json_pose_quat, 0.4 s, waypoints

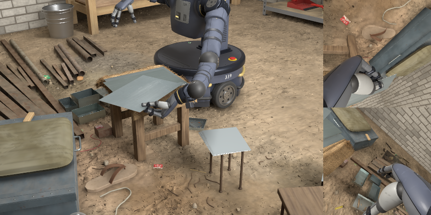R 420 -100 496, 0 0 -100, 100 0 0, 96, tips 15 -12 123, 21 106 124, 4 106 125, -13 107 122, -28 104 102. L 684 497 321, 79 -58 17, -10 15 98, 0, tips 15 -40 125, 21 -53 126, 4 -54 126, -13 -54 122, -27 -53 109. Camera 1438 1768 1061, -49 -75 -45, -83 56 -3
{"right": {"position": [0.420, -0.100, 0.496], "rotation": [0.000, -0.707, -0.707, 0.000], "gripper": 0.096, "thumb": [0.015, -0.012, 0.123], "index": [0.021, 0.106, 0.124], "middle": [0.004, 0.106, 0.125], "ring": [-0.013, 0.107, 0.122], "little": [-0.028, 0.104, 0.102]}, "left": {"position": [0.684, 0.497, 0.321], "rotation": [0.694, 0.564, 0.310, 0.323], "gripper": 0.000, "thumb": [0.015, -0.040, 0.125], "index": [0.021, -0.053, 0.126], "middle": [0.004, -0.054, 0.126], "ring": [-0.013, -0.054, 0.122], "little": [-0.027, -0.053, 0.109]}}

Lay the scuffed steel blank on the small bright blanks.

{"right": {"position": [0.420, -0.100, 0.497]}, "left": {"position": [0.684, 0.496, 0.333], "rotation": [0.692, 0.563, 0.312, 0.327], "thumb": [0.019, -0.076, 0.106], "index": [0.019, -0.035, 0.117], "middle": [0.005, -0.046, 0.121], "ring": [-0.011, -0.049, 0.120], "little": [-0.027, -0.049, 0.109]}}
